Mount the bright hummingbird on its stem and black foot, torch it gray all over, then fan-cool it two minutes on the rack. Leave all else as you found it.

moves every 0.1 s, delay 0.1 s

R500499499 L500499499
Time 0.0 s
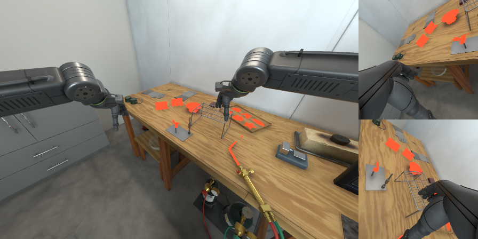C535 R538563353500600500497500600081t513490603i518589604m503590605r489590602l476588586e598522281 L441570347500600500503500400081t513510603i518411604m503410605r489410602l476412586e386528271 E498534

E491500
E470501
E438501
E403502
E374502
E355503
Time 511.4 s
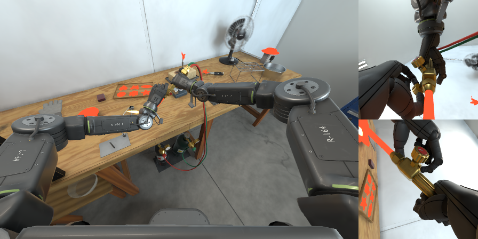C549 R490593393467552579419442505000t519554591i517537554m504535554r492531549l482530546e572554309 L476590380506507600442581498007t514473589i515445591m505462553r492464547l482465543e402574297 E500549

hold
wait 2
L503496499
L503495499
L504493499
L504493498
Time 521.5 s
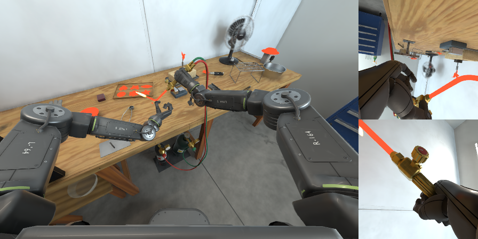C549 R496583401484502599417445488000t519554591i517537554m504534554r492531550l483529546e569562310 L476607373496454589419450470025t513486591i514434592m505464562r492466556l482467550e406569301 E500549

hold
hold
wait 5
R501498499
hold
hold
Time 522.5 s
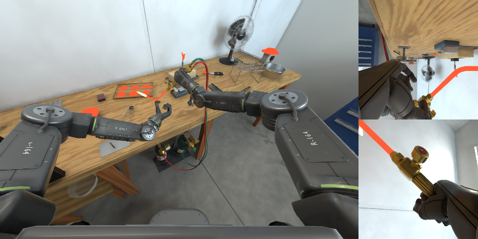C549 R496583401485500599417446487000t519554591i517537554m504534554r492531550l483529546e568563310 L476607373499451587423444468025t513486591i514434592m505464562r492466556l482467550e406569301 E500549

hold
hold
R500498498501501499500 L499500499503499507500e499503499
R499499497503501498500 L497500499505498514500e498505498
R499499496505502497500 L496501499508497520500
R498500496506502497500 L496501500509497523500
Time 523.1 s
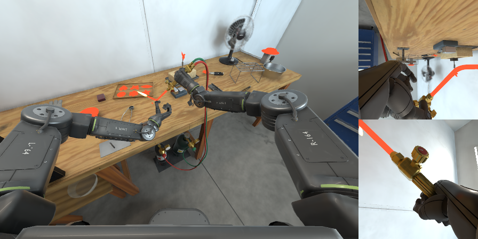C549 R496583401486499599416447487000t519554591i517537554m504534554r492531550l483529546e568563310 L476607373501450586427441466025t513486591i514434592m505464562r492466556l482467550e406569301 E500549

R498500496506502497500 L496501500509497524500e500500500
R498500496506502498500 L496500500509497524500e499502499
R497501495506502497500 L495500500509498524500e499503499
R497500495506501497500 L495500500509498524500e497502498
R496501495506501497500 L494500500509498524500e496503497
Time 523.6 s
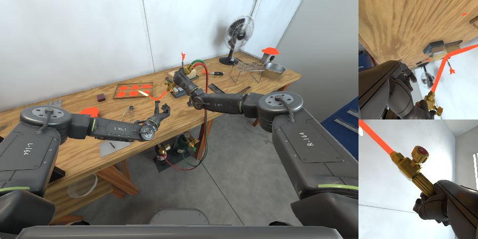C549 R495584400488491599414451485000t519554591i517537554m504534554r492531550l483529546e567565310 L474608373515442580449426456025t513486591i514434592m505464562r492466556l482467550e405569301 E500549

R497501495505501497500 L494500500509497524500
R496501494505502497500 L494500500509497524500
R497501494505502497500 L495500500509497524500e500499500
R496501494505502497500 L495499501509498524500e499502499
R496501494505501497500 L494499501509498524500e497500498
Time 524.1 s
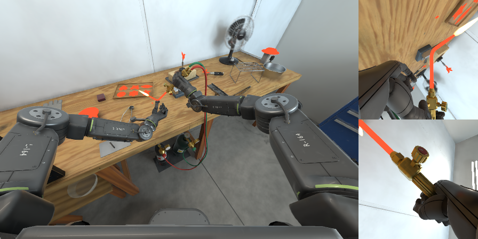C549 R494584399490483598412455483000t519554591i517537554m504534554r492531550l483529546e565567310 L473608374531441574476419446025t513486591i514434592m505464562r492466556l482467550e404569300 E500549

R496501494505501497500 L493499501509497524500e496502497
R495501494505501497500 L493498501509497524500e496503497
R495501494505501497500 L492498502510497524500
R495501493505501497500 L492497502510497524500
R496502493505501497500 L491496503510497524500e498498499
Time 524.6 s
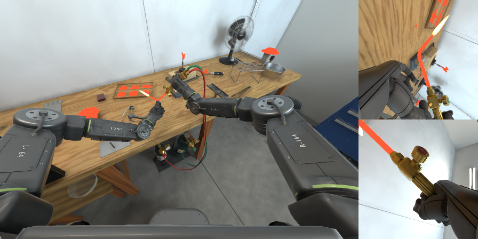C549 R492585397491475596410460481000t519554591i517537554m504534554r492531550l483529546e564569310 L470608375549446568506424435025t513486591i514434592m505464562r492466556l482467550e403569299 E500549

R496502493505501498500 L493493505510496523500e497499498
R496501494505501498500 L495488511510496523500
R496501494504501498500 L499483516510495522500
L504479520510495518500
R499499496 L507478520508496514500
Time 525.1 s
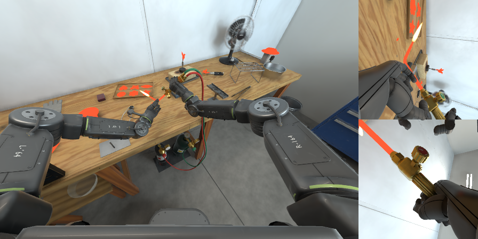C549 R490586395491469595409464480000t519554591i517537554m504534554r492531550l483529546e563570310 L468605378560453565528437428025t513486591i514434592m505464562r492466556l482467550e402568299 E500549

L507483515
R500498498500500499500
hold
L500497500
hold
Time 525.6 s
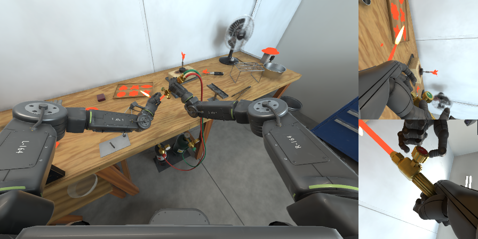C549 R490586394491468594408465480000t519554591i517537554m504534554r492531550l483529546e562570310 L470600383564456564538446425025t513486591i514434592m505464562r492466556l482467550e405566301 E500549

hold
hold
hold
hold
L501498499i500501500
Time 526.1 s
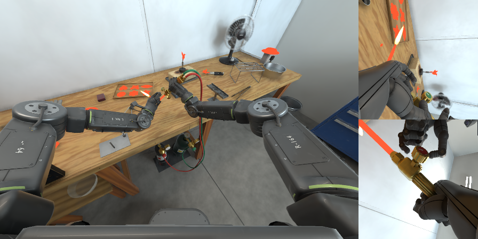C549 R490586394491468594408466480000t519554591i517537554m504534554r492531550l483529546e562570310 L470600384563456564538446425025t513486591i514434592m505464562r492466556l482467550e405565301 E500549

L505496500t500499500i500502500
L509493503t501491498i501509497m500500498r500500498l500500499
L511491505t500498500i500502500m500499500r500501500l500500501
L512490506t500492498i501508498m500500499r500500499l500500499
L511491507t500502501i500497502m500500501r500500501l501500501
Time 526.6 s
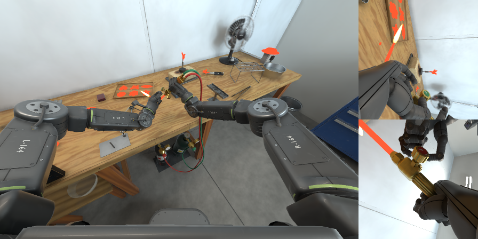C549 R490586394491468594408466480000t519554591i517537554m504534554r492531550l483529546e562570310 L472599385563456564538446425017t514481590i514440590m505463561r492466555l482467549e407565302 E500549

L510492507i499497501
L507494505i499496501
hold
hold
hold
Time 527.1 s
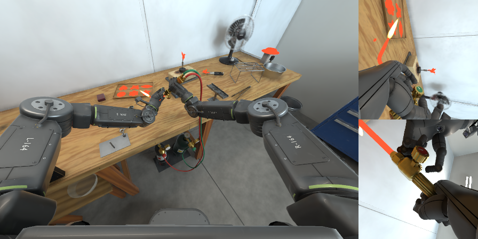C549 R490586394491468594408466480000t519554591i517537554m504534554r492531550l483529546e562570310 L475596387563456564538446425020t514483591i514438591m505463562r492466556l482467550e409564303 E500549

hold
hold
Lt500499500
Lt501495500i501505500
hold
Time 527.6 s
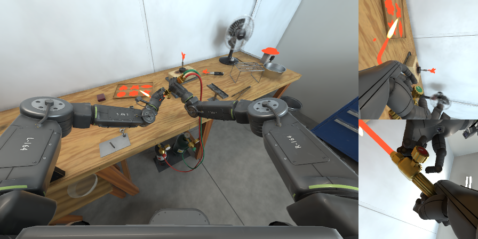C549 R490586394491468594408466480000t519554591i517537554m504534554r492531550l483529546e562570310 L475596387563456564538446425019t514483591i514438591m505463562r492466556l483467550e409564304 E500549

Lt500496500i500505500
Li500505500
Li501505500
Lt500498500i501505500
Lt500497500i500499500
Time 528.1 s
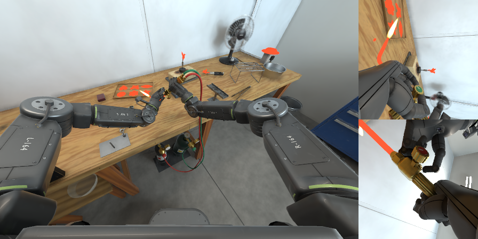C549 R490586394491468594408466480000t519554591i517537554m504534554r492531550l483529546e562570310 L475596387563456564538446425011t514478591i515445592m505463562r492466556l483467550e409564304 E500549

Lt500496500
Lt500499499i500504499
Lt500498498i501507497m500500497r500500497l500500498
hold
Lt501497499i501506498m500500497l500500498
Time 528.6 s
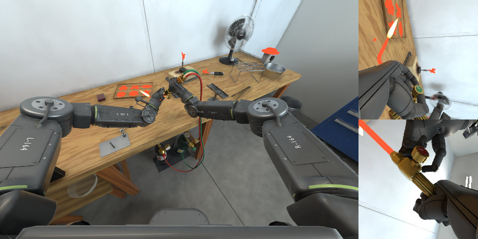C549 R490586394491468594408466480000t519554591i517537554m504534554r492531550l483529546e562570310 L475596387563456564538446425009t514476590i515446592m505463562r492466555l482467550e409564304 E500549

Lm500500497r500500498l500500498
Lr500500498
Lm500500497r500500498l500500498
hold
Lm500500498r500500498l500499498
hold
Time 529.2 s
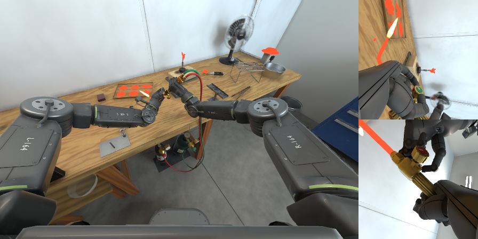C549 R490586394491468594408465479000t519554591i517537554m504534554r492531550l483529546e562570310 L475596387563456564538446425008t514476591i515447592m505463555r492466550l482466545e409564304 E500549

hold
L502498499
L503497500m500499499r500499499l500499499
L504497501
L504496502
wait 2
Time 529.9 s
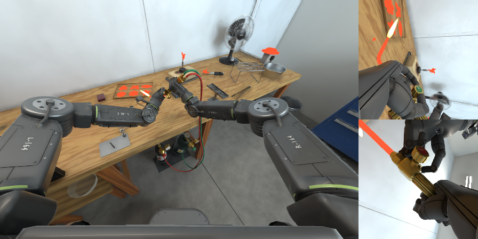C549 R490586395491468594408465479000t519554591i517537554m504534554r492531550l483529546e562570310 L476596388563456564538446425008t515476590i515447592m505462554r492465549l482465544e410564304 E500549

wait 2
Lt500498499r499499500
L503497500i501504498m500500501
L504497501i501504499l500501501
L504496501t499499500r500500501
Lm500501501
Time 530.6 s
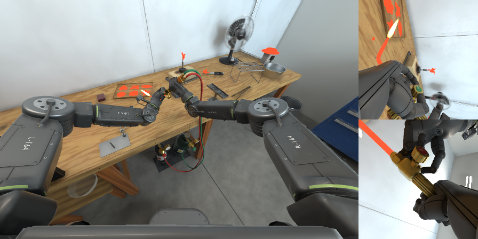C549 R490586395491468594408466480000t519554591i517537554m504534554r492531550l483529546e562570310 L476596388563456564538446425008t515475590i515447591m505462555r491465548l482465544e410564304 E500549

Ll501500501
Lm500501502r500500501
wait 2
Lt501493497i501508496m500500502r500500501
Lt502486493i503515491
Lt502479489i504520486m500500501r500500499l500500499
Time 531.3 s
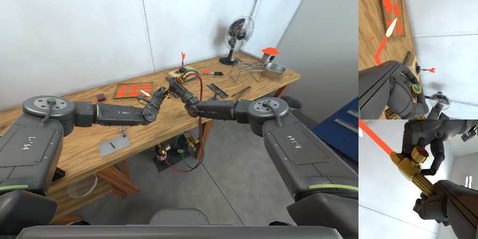C549 R490586395491468594408466479000t519554591i517537554m504534554r492531550l483529546e562570310 L477595389563456564538446425007t514475590i515448592m505463555r491465550l482466545e411564304 E500549

Lt502480489m500500499r500499498
L502498499501500500500t503479488i505520486m500500499l500500498
Lm500500499r500499498l500499498
hold
hold
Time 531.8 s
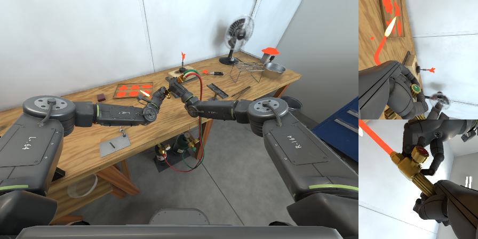C549 R490586395491468594408466479000t519554591i517537554m504534554r492531550l483529546e562570310 L477595389564456563538446425004t515473590i515451591m505462553r491464548l482465543e411564304 E500549

hold
hold
hold
L501498498
Lt501480486i504517488
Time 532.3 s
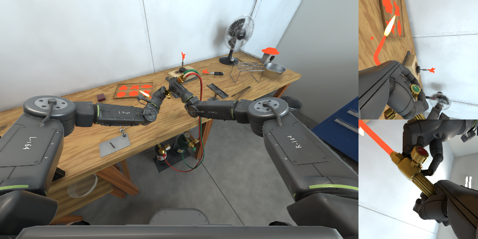C549 R490586394491468594408466479000t519554591i517537554m504535554r492531550l483530546e562570310 L477595389564456564538446425003t516472591i516453590m505462551r491464547l482465543e411564304 E500549

hold
hold
L501498498496497500500
L501498499491493499500
L501498499487491499500
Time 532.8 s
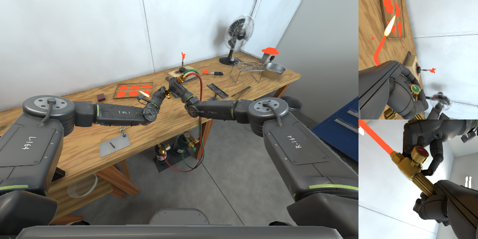C549 R490586394490468594408466479000t519554591i517537554m504535554r492531550l483530546e562570310 L477595389563458565539445426002t516472591i516453591m505461551r492464547l482465543e411564304 E500549

L501498499484490498500
L501498498483490499500t501480484
L501499498484490499500
L502498498488492499500t502476483i504518487
hold
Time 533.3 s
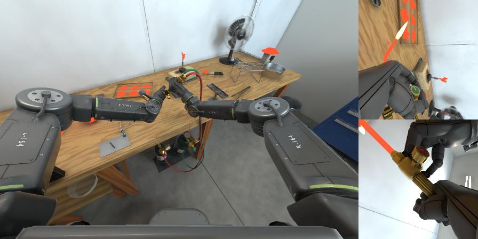C549 R490586394490469594409465479000t519554591i517537554m504535554r492531550l483530546e563570310 L476596390553471579546432444000t517472592i516458590m505462550r492464547l482465543e412559305 E500549

Lt502474481i504517486
Lt501474480i504517485
R500500500501502500500
hold
Lt497495497i500498500m500501505r500500501l501501502
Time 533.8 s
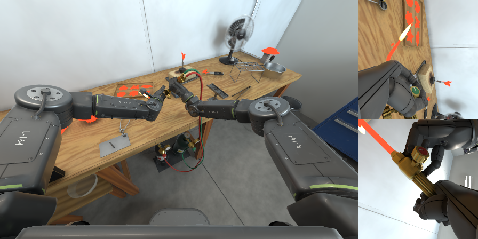C549 R490586394490469594409465478000t519554591i517537554m504535554r492531550l483530546e563570310 L476596390551474582548429448000t518469593i517461591m505462549r492464547l482465543e413557306 E500549

Li500497501m500501508r500501504l501502504
Re495502500 L502497497497498499500t498492496i500500499m500502510r500502505l501502505e505494502
R499499499 L502498497494496499500t502472477i505522480m500501506r500501501l500500501
L501498498491494499500m500501503r500499498l500499498
L502498498489493499500m501500502r500500498
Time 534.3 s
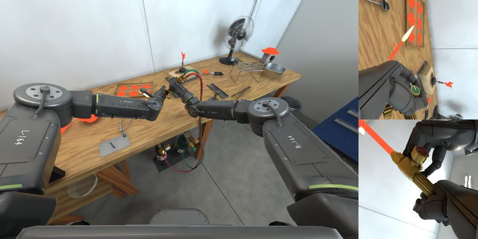C549 R490586394490468594409465479000t519554591i517537554m504535554r492531550l482530546e563570310 L476597390548478585549426453000t517468594i516460592m505462551r492465550l482466546e414555306 E500549

L502498498488492499500t497495496i500498499m501501504r500500499
L502498498487492499500m500502507r500501502l500501502
L502498498487492499500t502472477i505520480m500502505r500500501l500500501
L502498498487492499500t503471476i506522479m500501502r500499499l500499499
L502498498489493499500l501499498
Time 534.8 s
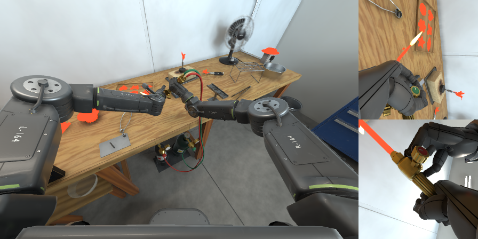C549 R490586394490468594409465479000t519554591i517537554m504535554r492531550l482530546e562570310 L475597390541490591551420468000t517468594i516460592m505462552r492466550l482466546e416552307 E500549

Lt498495496i500497499m500502505r500500501l501500501
Lt497495496m500502508r500501503l500501503
Lm500502509r500501504l500501504
L502497498t503471476i506522479m500502507
Lm500502504r500499498l500500499
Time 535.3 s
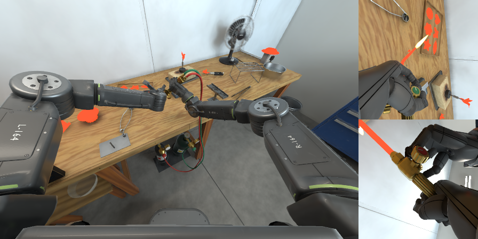C549 R490586394490468594409465479000t519554591i517537554m504535554r492531550l482530546e562570310 L475598390536497593552418477000t517469595i516456592m505461553r492466553l482467548e418549307 E500549

Li505522480m500501502r500500498
Lt497495496i500498500m500501504l501502498
hold
Ll501501499
hold
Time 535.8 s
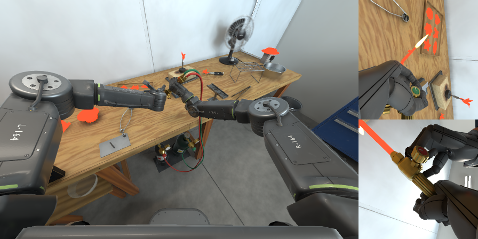C549 R490586394490468594409465478000t519554591i517537554m504535554r492531550l482530546e563570310 L475598390536497593552418477000t517469595i516457593m505461553r492466551l483468546e418549307 E500549

Lt498493495i500502498
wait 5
L502498499497497500500
L502498500493495500500
L502498501491493499500
L503498501489493499500
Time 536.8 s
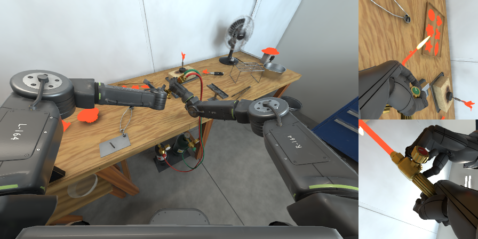C549 R490586394490468594409465479000t519554591i517537554m504535554r492531550l482530546e563570310 L475598390534500594553417481000t517470595i516457592m505461553r492466551l483468546e419549308 E500549

L503498500489493499500
L502498499489493499500
L502498499489492499500
L502498499489492499500
hold
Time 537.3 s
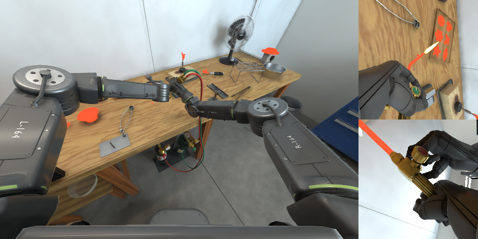C549 R490586395491468594409465479000t519554591i517537554m504534554r492531550l482530546e562570310 L475598391525513596552415498000t516471595i516457592m505461553r492466551l483468546e422547308 E500549

Ll499500500
Ll499501500
L501497499499499500500
hold
Ll501500500
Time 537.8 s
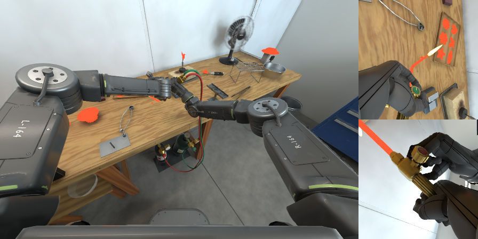C549 R490586395491468594408465479000t519554591i517537554m504534554r492531550l482530546e562570310 L475599391522518596552415505000t516471595i516456593m505460553r492466551l482469546e424546309 E500549

L502498498
Rm501499499r500500499 L502498498504502500500
Rr499501498 L502498498508505500500
Rm502499499 L502497497511507500500
Rm501499498r499503498 L501497497513508501500
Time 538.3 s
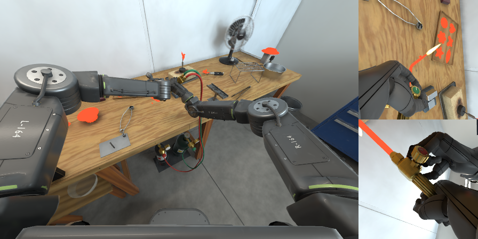C549 R490586395491468594409465479000t519554591i517537554m505533554r492530549l482529546e562570310 L475598391525515596552415500000t516471595i516456593m505461553r492466551l483469546e423546309 E500549

Rm500500498 L501497497514508501500
Rm499501499r500504499 L501498497514508501500
L502498497510506500500
L502498497506504500500
hold
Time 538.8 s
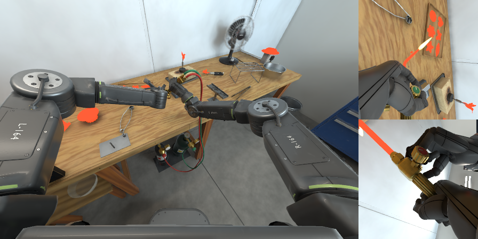C549 R490586394491468594409465479000t519554591i517537554m505533553r492531549l482529546e562570310 L475598390534500594552417481000t517470595i516455593m505461553r492466551l483469546e419548308 E500549

hold
hold
hold
L501498498506503501500
L501498498512507501500
L501498498516510501500
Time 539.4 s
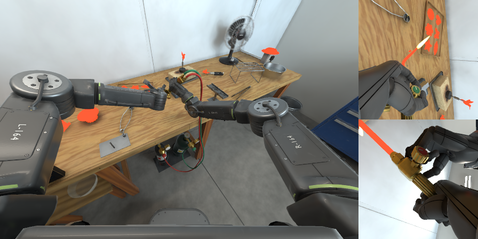C549 R490586394490468594409465479000t519554591i517537554m505533553r492531550l482529546e562570310 L475597390536497593552418477000t517469595i516455593m505461552r492466551l483469546e418549307 E500549

L501498498518511501500
L501498498519512501500
L501497498520512501500e492518498
L502498498520512502500
L502498497519511502500
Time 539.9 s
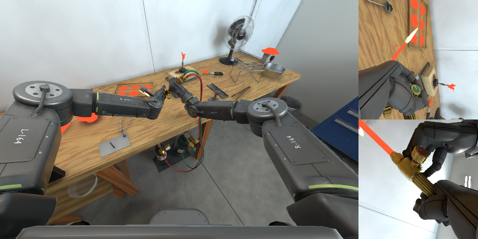C549 R490586394491467594409465479000t519554591i517537554m505533553r492531549l482529546e562570310 L476596390549477584548427452000t517469595i515455593m505462551r492466551l483469546e414555306 E500549

L501498497514509501500
L501498497
hold
hold
hold
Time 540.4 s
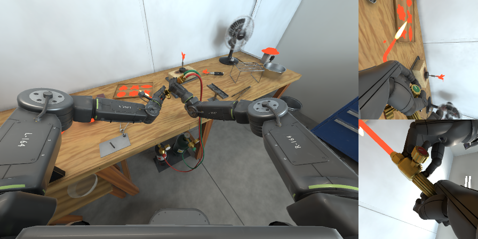C549 R490587394491468594409465479000t519554591i517537554m505533553r492531550l482529546e562570310 L476596389557466575544436437000t517469595i515454593m505462552r492466551l483469546e412559305 E500549

hold
Lt498492495i501503498m500501511r500500504l500498504
Lt499484489i502510493m500501509r500500503l500498503
Lt501476482i504518486m500500507r499500500l500498501
Lt503472475i505522480m500500504r500500498l500500498
Lt499487490i501510493m500500503r500500498l500500498
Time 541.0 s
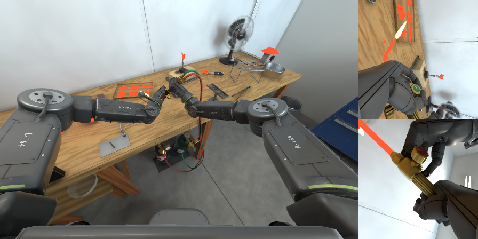C549 R490586394491467594409465479000t519554591i517537554m505533553r492531550l482530546e562570310 L476596389557466575544436437000t517467595i517455593m505463552r492466553l482467548e412559305 E500549

Lt497496495i500502498m500501506r500499498
Lt497496496i500501499m501501508r500500501l500500501
Lt499487491i502509494
Lt503470475i506523480m500501505r500500499l500499499
Lm500500503
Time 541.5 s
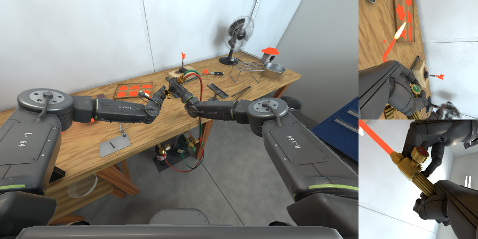C549 R490587394491468594409465479000t519554591i517537554m505533553r492531550l482530546e562570310 L476596389557466575544436437000t517468595i515454594m506463552r492466552l482467547e412559305 E500549

Lt497496496i500501498m500501505
Lm500501508r500500501l501500501
Li500501498m500501509r500500503l501501503
Lt498492494i501506496m500501509r500500503
Lt503469474i506523478m500501506r500499500l500500499
